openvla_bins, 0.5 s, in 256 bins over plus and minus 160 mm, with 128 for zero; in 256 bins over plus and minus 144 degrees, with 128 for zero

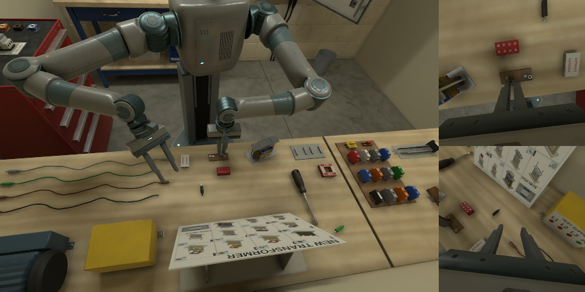R -184 98 729, 34 82 45, -72 54 -43, 50. L 9 24 908, -6 57 82, -99 7 -12, 9. Base. Camera 775, 6 -57 -82

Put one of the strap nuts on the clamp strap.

128 128 128 128 128 128 99 153 102 88 129 121 118 13 128 128 128
